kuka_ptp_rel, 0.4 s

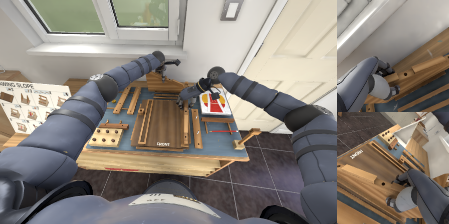R joints 75 32 -80 85 106 -64 -50, 531 -43 904, -2 3 -100, -9 100 3, 18, tips 15 30 124, 20 63 125, 4 63 125, -12 62 122, -27 63 109. L joints 81 9 -86 40 59 -56 42, 776 110 901, -1 0 -100, -100 -5 1, 18, tips 15 -30 125, 21 -63 125, 4 -63 125, -12 -63 122, -28 -65 109. Torso joints 673. Base. Head 6 52. Camera 125 8 1377, 61 6 -79, 11 -99 0

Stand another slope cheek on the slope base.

R: PTP_REL {A1 2.92, A2 0.21, A3 -0.17, A4 0.51, A5 1.81, A6 -1.32, A7 1.30}
R: GRIP(47.1)
R: SET_thumb({thumb_x -0.1, thumb_y -12.7, thumb_z 0.0})
R: SET_index({index_x 0.0, index_y 13.8, index_z 0.0})
R: SET_middle({middle_x 0.0, middle_y 13.8, middle_z -0.1})
R: SET_ring({ring_x 0.0, ring_y 13.1, ring_z -0.1})
R: SET_little({little_x 0.1, little_y 14.8, little_z 0.1})
L: PTP_REL {A1 -1.07, A2 -0.61, A3 0.03, A4 -1.40, A5 -0.39, A6 1.24, A7 -0.30}
L: GRIP(16.4)
L: SET_thumb({thumb_x 0.4, thumb_y -0.9, thumb_z 0.2})
L: SET_index({index_x 0.0, index_y -0.4, index_z 0.2})
L: SET_middle({middle_x 0.0, middle_y 7.1, middle_z 0.6})
L: SET_ring({ring_x 0.0, ring_y 1.3, ring_z 0.1})
L: SET_little({little_x 0.0, little_y 2.8, little_z 0.0})
